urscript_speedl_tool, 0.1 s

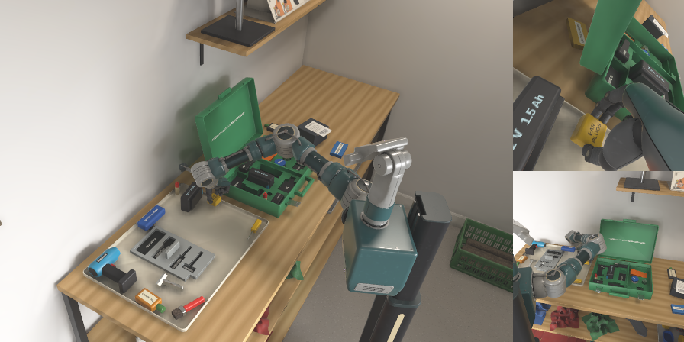R -77 1232 1363, 0 100 1, 49 0 87, 37, tips 15 20 124, 23 71 125, 6 71 125, -10 40 62, -21 39 56. Base. Camera 1284, 4 62 78, 100 -7 0

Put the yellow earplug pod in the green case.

speedl(in_tool([-0.027, 0.054, -0.207, 0.00, 0.00, 0.00]), a=5)
rq_move(198)
set_thumb([0.000, 0.000, 0.000])
set_index([0.000, 0.000, 0.000])
set_middle([0.000, 0.000, 0.000])
set_ring([0.000, 0.001, -0.011])
set_little([0.000, 0.000, 0.000])
set_base([0.000, 0.000, 0.00])
